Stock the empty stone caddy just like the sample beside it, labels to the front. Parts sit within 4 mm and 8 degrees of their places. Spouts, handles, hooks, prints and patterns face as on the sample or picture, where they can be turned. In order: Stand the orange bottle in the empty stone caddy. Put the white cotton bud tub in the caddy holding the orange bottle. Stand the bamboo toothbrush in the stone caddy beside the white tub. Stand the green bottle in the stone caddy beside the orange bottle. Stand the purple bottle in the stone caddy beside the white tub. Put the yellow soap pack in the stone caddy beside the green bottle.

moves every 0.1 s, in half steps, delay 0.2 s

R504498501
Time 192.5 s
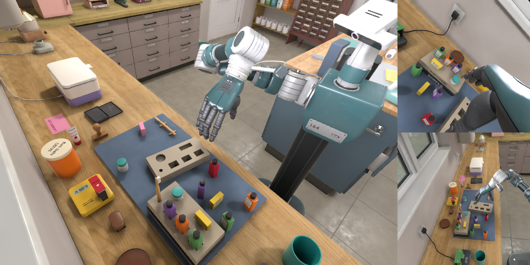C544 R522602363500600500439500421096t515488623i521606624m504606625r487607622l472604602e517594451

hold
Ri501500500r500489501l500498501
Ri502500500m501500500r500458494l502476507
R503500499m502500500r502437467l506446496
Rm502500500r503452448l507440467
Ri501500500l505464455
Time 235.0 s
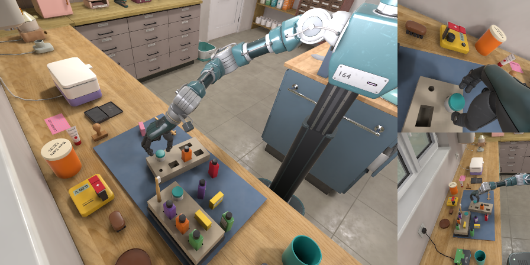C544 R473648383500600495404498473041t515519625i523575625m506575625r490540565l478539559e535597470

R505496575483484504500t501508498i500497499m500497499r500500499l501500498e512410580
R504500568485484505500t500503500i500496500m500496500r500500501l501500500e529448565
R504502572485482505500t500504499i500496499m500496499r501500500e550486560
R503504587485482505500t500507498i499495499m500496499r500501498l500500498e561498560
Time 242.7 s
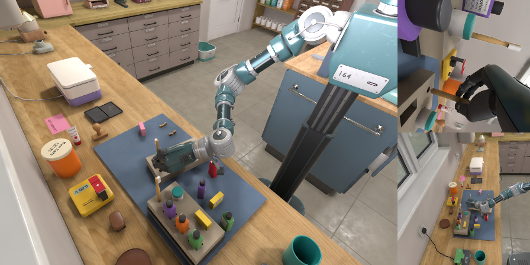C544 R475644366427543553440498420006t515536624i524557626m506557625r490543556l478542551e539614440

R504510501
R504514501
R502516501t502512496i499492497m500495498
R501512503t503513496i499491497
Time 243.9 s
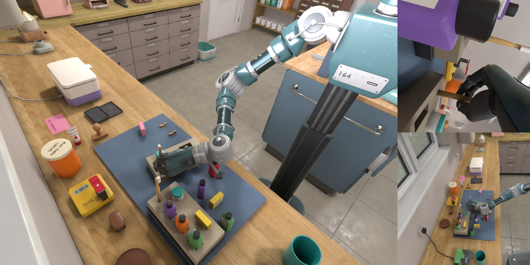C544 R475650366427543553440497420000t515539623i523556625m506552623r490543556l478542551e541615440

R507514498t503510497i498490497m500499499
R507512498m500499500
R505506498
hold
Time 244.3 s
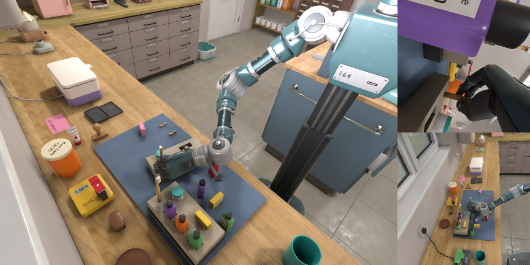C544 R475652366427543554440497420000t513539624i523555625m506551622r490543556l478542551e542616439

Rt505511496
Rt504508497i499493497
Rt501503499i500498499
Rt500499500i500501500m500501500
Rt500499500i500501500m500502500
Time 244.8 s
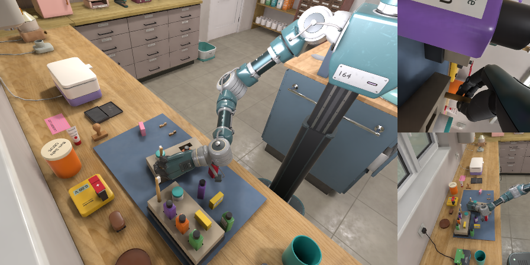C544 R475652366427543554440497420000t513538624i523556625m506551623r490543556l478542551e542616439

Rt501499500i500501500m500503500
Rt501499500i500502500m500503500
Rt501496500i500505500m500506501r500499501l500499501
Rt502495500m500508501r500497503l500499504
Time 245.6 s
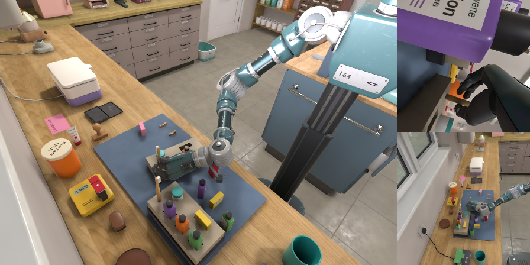C544 R475653366427543553440497420016t515531624i523562626m506563625r490540562l479540556e542616439

R514488492t500499500r500500502l500500502
R523478485r500500502
R529464481t500498500i500501500m500502500r500500502l500500501
R525440484498498495500t500494500i500506500m500506500r500500502e485486499
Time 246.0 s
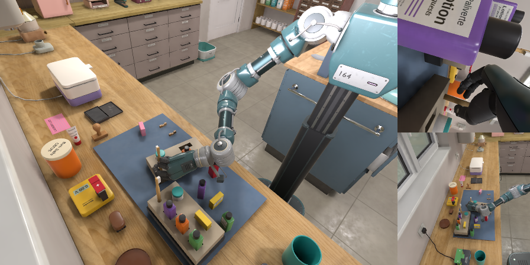C544 R478650364427543553440497420019t515530624i523564626m506564625r490540564l479539559e542616438

R519416490494496489500i500505500e475476510
R515400495489492485500e470472516
R519396496486490480500e473472515
R524394494485490477500e473470509
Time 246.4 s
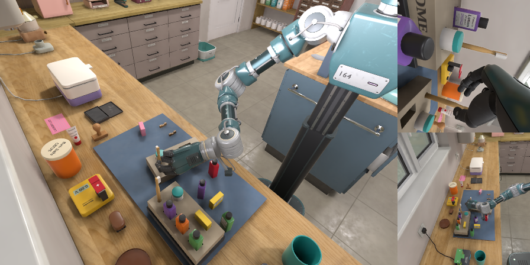C544 R482633361429553547443497418030t514524624i524569626m506569625r490540566l479539560e538613439

R531394493485490477500
R543402489485490477500
R554414489488490476500
R572446487488490476500
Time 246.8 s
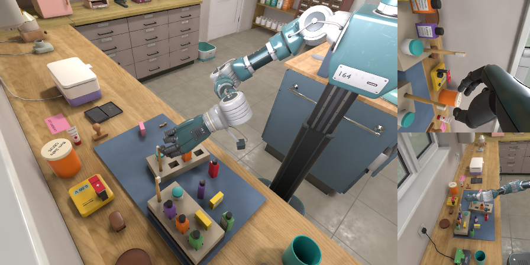C544 R489613359437569536449498414030t514524624i524569626m506569625r490540566l479539560e533607440

R587482486488490476500
R593518482489490474500
R586538477489490474500
R578550466489490474500
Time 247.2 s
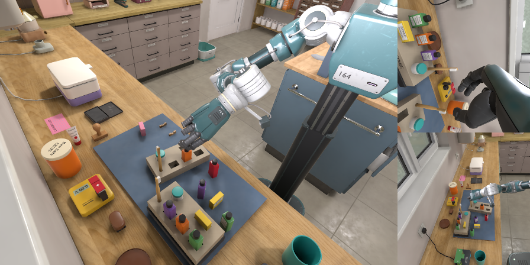C544 R507611355448582524456499410030t514524624i524569626m506569625r490540566l479539560e535610436

R571552455489490474500
R563552443489490474500
R553550435490488475500
R543550427491488473500
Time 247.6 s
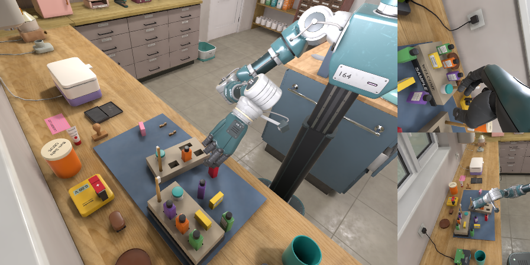C544 R519621346461591515461499408030t514524624i524569626m506569625r490540566l479539560e542617432

R534548423491490473500
R530548424491490473500
R527548431491490473500
R520546448491490473500
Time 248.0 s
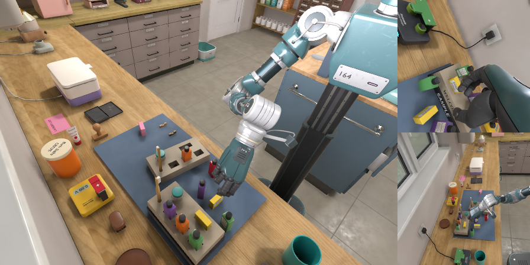C544 R528634328481598507469500405030t514524624i524569626m506569625r490540566l479539560e548621423

R512542464490490475500
R505534481493492480500
R501524492495494485500
R503512499497496490500
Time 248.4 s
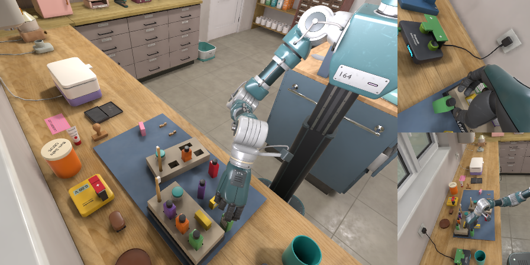C544 R531642321498600501475500403030t514524624i524569626m506569625r490540566l479539560e551622419

hold
hold
R502498501
hold
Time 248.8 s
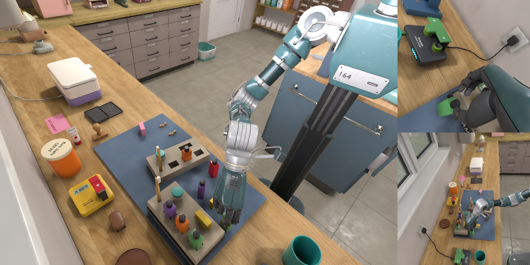C544 R531643321501600500477500403030t514524624i524569626m506569625r490540566l479539560e551622419

hold
hold
R500498500
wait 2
R504500500
hold
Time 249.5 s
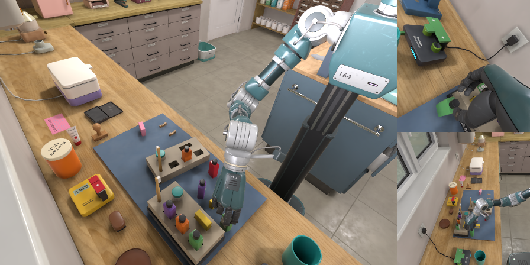C544 R530643320501600500477500403030t514524624i524569626m506569625r490540566l479539560e551622419

R504504501
R503510503501500503500
R503516503503502503500
R503520503
R504520501
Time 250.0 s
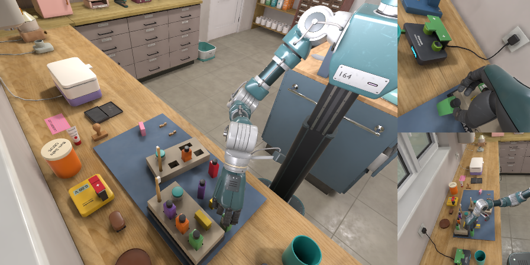C544 R530645321500600501476501403030t514524624i524569626m506569625r490540566l479539560e551623420

R504518501502500501500
R504512501
R504508501
R502504501
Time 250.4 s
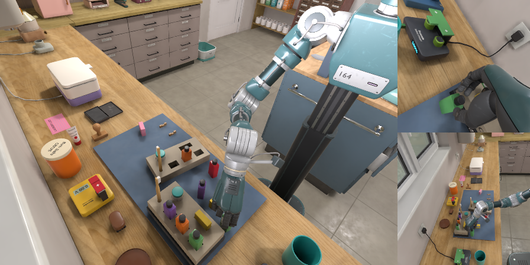C544 R530649321499600502476502403030t514524624i524569626m506569625r490540566l479539560e552623420

R502502501
hold
Rt501504500i500496500m500498500
Rt501506500i500494500m500495500
Ri500494500
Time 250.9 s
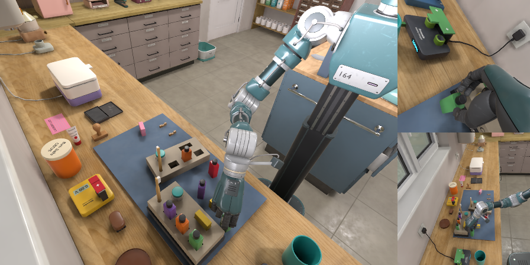C544 R530650321499600502476502403030t514524624i524569626m506569625r490540566l479539560e552623421

Rt500505500i500494500m500495500
Rt500499500i500498499m500495500
Rm500495500
Rm500495500
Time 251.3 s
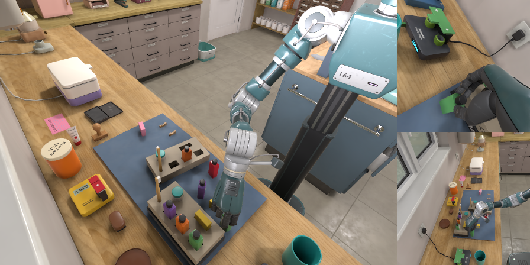C544 R530650321499600502476502403019t515529625i524564626m506562625r490540566l479539560e552623421

Rt500506499i500497500m500499499
Rt501512497i499494499m500498498r500501498l500500498
Rt501513497m500497498r500500497l501500497
R504498501r500500497
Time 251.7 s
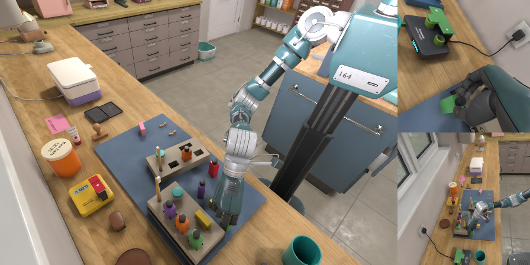C544 R530650321499600502476502403019t515528625i524563626m506561625r490540566l479539560e552623421

R504492501r500500497l501501497
R504482501500502500500r500500497
R500464504500508500500t501512497i499493498r500500497l500500498
R499450513500516500500r500500497l500500498
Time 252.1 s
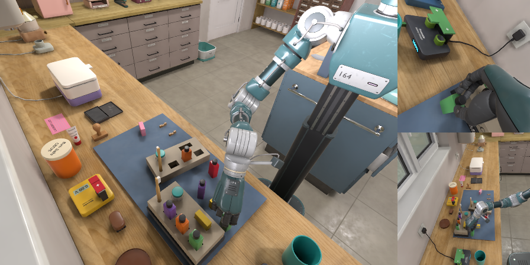C544 R530649322499600502476502403019t515529625i524563626m506561625r490540562l479540556e552623421

R495442530499526502500
R488442547500534500500t501513497i498492498m500495498r500501497l500501498
R483452560500538500500l500501498
R482464568500538500500t502515495i498491497m500494497
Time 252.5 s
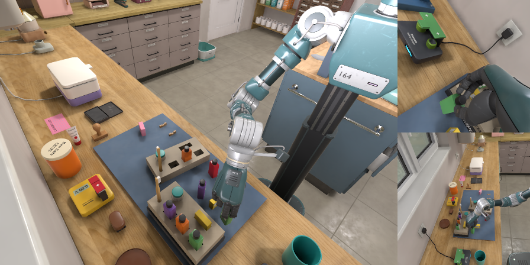C544 R529639326499600502462501407018t515529625i525563626m506561625r490540559l479540553e551623422

R480472574500538500500t502516495r499501499l500501499
R479476576500538500500
R477480575502538501500r500501499
R479480576502536501500r500502499
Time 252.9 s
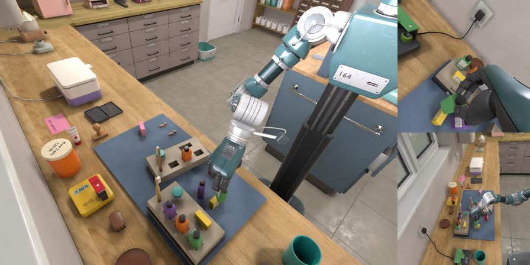C544 R525631340500600501438501422018t514529625i525563626m506561625r490542557l478542551e552624430

R480480574502536501500
R479480576500538500500
R477480575500538500500
R479480576502538501500
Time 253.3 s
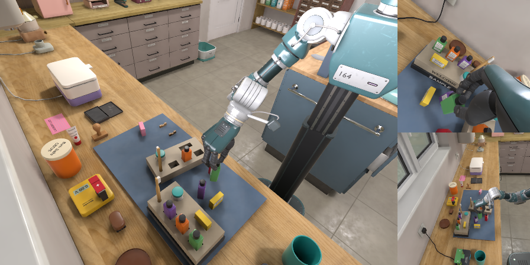C544 R520627356500600502419501441018t514529625i525563626m506561625r490543556l478542551e554625438

R479480576502538501500
R479482576502538501500
R477494575502536501500
R479508571502536501500e514500542
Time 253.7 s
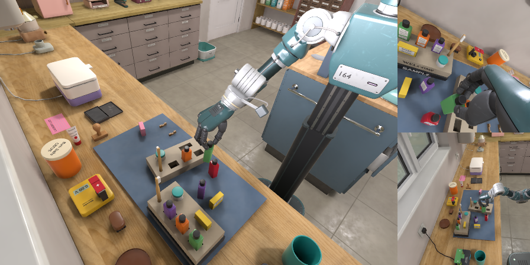C544 R514623374500600501405500469018t514529625i525563626m506561625r490543556l478542551e555625444

R483530562500538500500e525506540
R488550549500538500500
R495560530502538501500
R499554513501536503500
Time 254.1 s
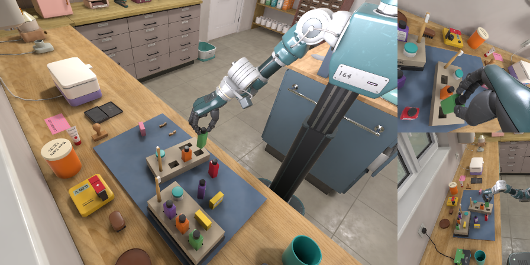C544 R510627386500600501400500492018t514529625i525563626m506561625r490543556l478542551e560627451

R501540503501530503500
R502526501500522500500
R502512501500512500500
hold
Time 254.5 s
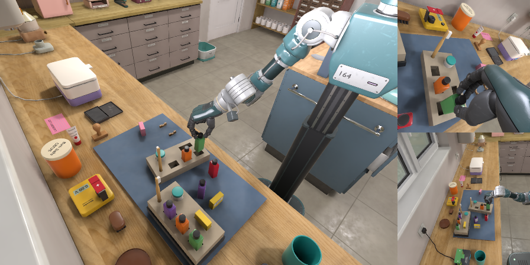C544 R510637389499600502401499516018t514529625i525563626m506561625r490543556l478542551e566630449

hold
hold
R504502501496506500500
R504504501492510499500
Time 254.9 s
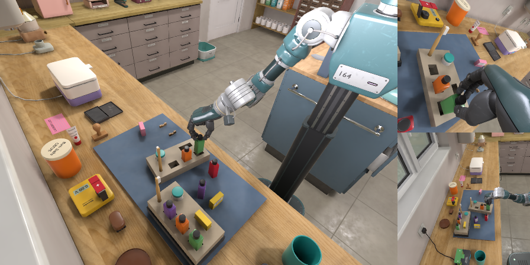C544 R509638389499600502402499520018t514529625i525563626m506561625r490543556l478542551e566630449

R504506501
R504506501
R504508501
R503510499
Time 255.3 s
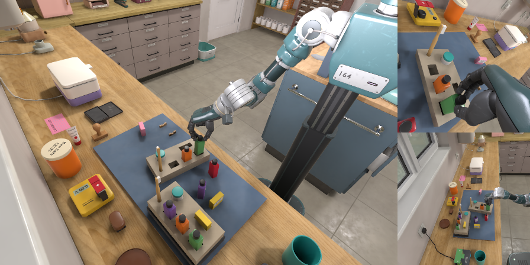C544 R510640389500600498403500524018t514529625i525563626m506561625r490543556l478542551e568631448

R503514499
R504518500
R504520501
R502518501
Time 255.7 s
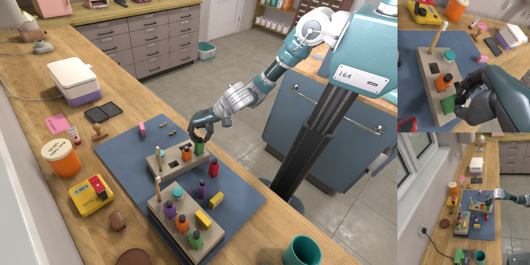C544 R510643389500600498403500524018t514529625i525563626m506561625r490543556l478542551e570632449

R502514501
R504508500
R504504500
hold
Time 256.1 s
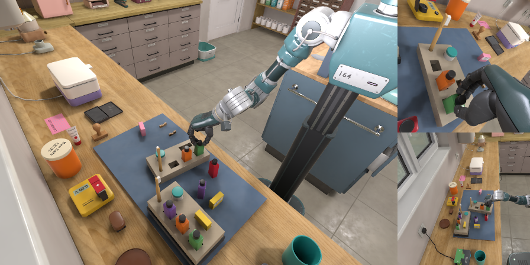C544 R510646389500600498403500524018t514529625i525563626m506561625r490543556l478542551e571632450

hold
Rt502514496i498492498m500495498r500500501
Rt501508498i498496499m500499499r500499502l501499503
Rt501501499i499501499m500503500r500499505l501497505
Rt501498500i499503499m501505500r500498505l500498504
R502500501t501497500
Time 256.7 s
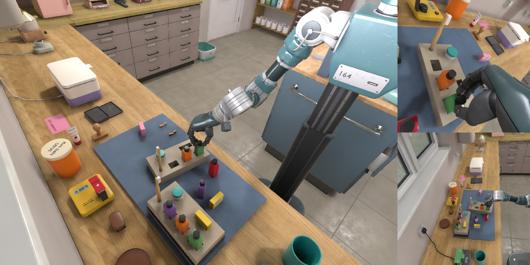C544 R510646389500600498403500524020t515530624i524565626m506563625r490542560l479540555e571632450

Rr500500502l500500502
R502494501t500495500i500504500m500504500r500500502
R502488501r500500502
R503476497499496502500t500498500r500500502l500500502e484494502
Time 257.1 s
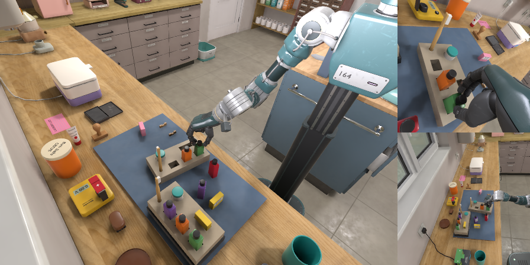C544 R510646389500600498403500524026t515526624i524567625m507568625r490541563l478539557e571632450

R503460493499488502500r500500502
R505456476500478500500
R506466446500468500500r500499501l501500501
R508478424500462500500r500499501
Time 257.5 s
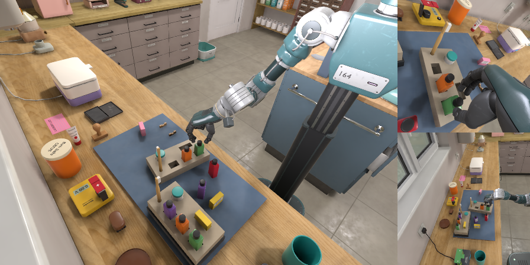C544 R510639386500600498401500513031t515524624i524570625m507570625r490541565l478539559e567631450

R508490417502462501500
R508496417502462501500
R508498417500460500500
R508498417498460499500
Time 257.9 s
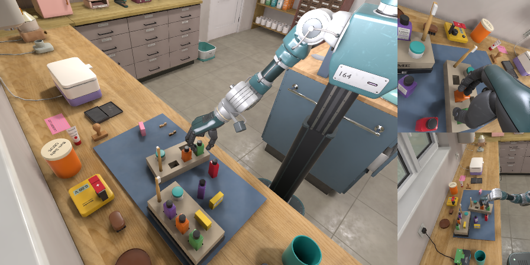C544 R511637368500600500401500485031t515524624i524570625m507570625r490540566l479539560e561629441

R508500417499462502500
R509508426499462502500
R508520441499460502500
R506524462500464500500
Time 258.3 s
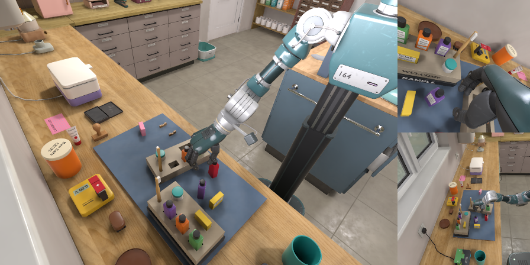C544 R512638353500600500408500461031t515524624i524570625m507570625r490540566l479539560e556627434

R504524484500472500500
R501516496497482501500
hold
R502500501
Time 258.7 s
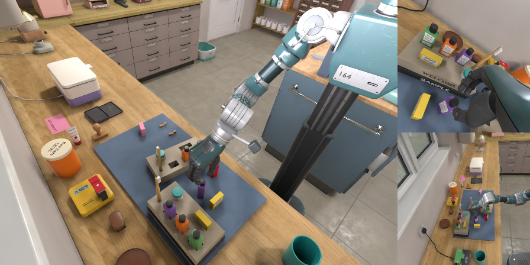C544 R512643348500600500419500442031t515524624i524570625m507570625r490540566l479539560e555626435

hold
hold
R504506501502500501500
R504512501504500500500
R504518500
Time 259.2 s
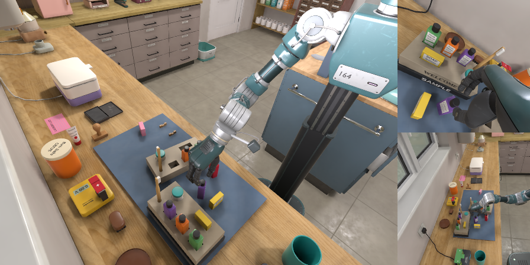C544 R512643348500600500419500442031t515524624i524570625m507570625r490540566l479539560e555626436

R503520499502500501500
R504518500502500501500e498498506
R504514501
R502510501
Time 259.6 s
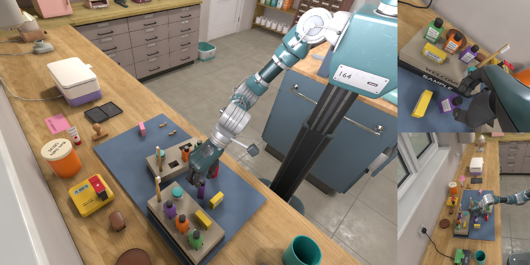C544 R512647348500600502419502442031t515524624i524570625m507570625r490540566l479539560e555626436

R502508501
hold
hold
Rt500502500i500498500m500497500
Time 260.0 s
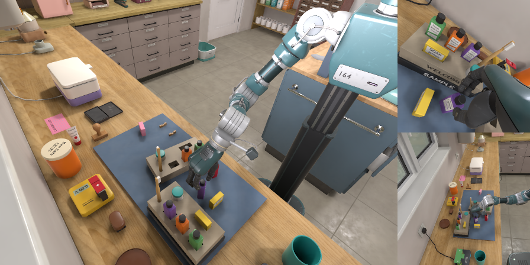C544 R512649348500600503419502442031t515524624i524570625m507570625r490540566l479539560e556626437

Rt500504500i500496500m500495500
Rt500504500i500496500m500495500
Rt500504500i500496500m500495500
Rt500504500i500496500m500495500
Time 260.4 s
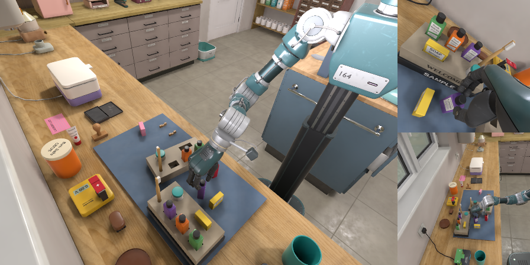C544 R512649348500600503419502442023t515527624i524566625m507566625r490540566l479539560e556626437

Ri500496500m500495500
Rt500503500i500496500m500495500
Rt500504500i500496500m500495500
Rt500501500i500496500m500499500
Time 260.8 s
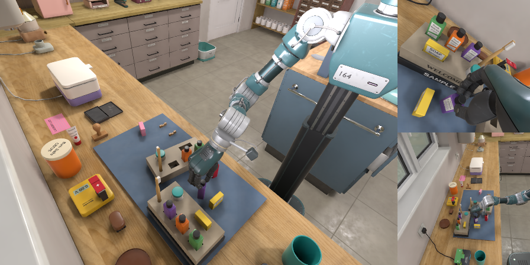C544 R512649348500600503419502442014t515531624i524561625m507559626r490540566l479539560e556626437

Rt500499500i500495500
Rt500505498i500499499m500496498
Rt501512497i499497499m499494498r500500497l500500498
R504498501
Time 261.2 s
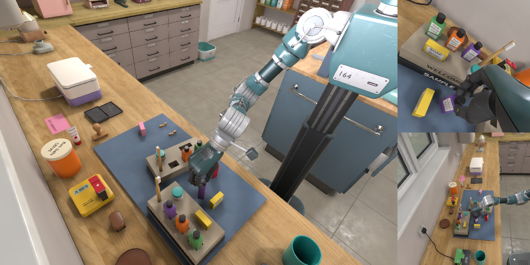C544 R512649348500600502419502442013t515531624i524559626m507558625r490540566l479539560e556626437

R504490501r500500497l501500497
R502484501i499495498r500500497
R502476501499492502500r500500497l501501498
R502472501500482500500r500500497l500500498
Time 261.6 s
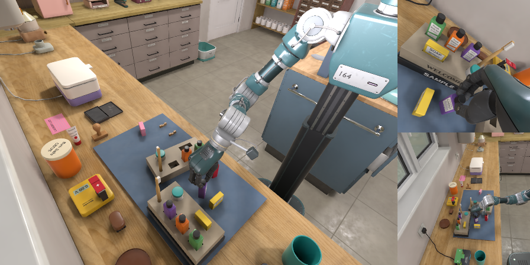C544 R512648348500600502419502442011t516533624i524560626m506558626r490540562l479539556e555626436

R499470502500472500500
R499470504500466500500t500509497r500501497l500500498
R497472507499462502500
R495472509499460502500l500501498
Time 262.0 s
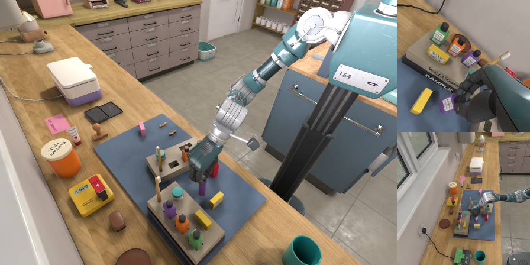C544 R511641349500600503433502426010t516533624i524560625m506558626r490541558l479540554e550623439

R492476510500460500500r499501498l500501498
R491478512500460500500
R489482513500460500500
R487484516500462500500r500502499l500501499
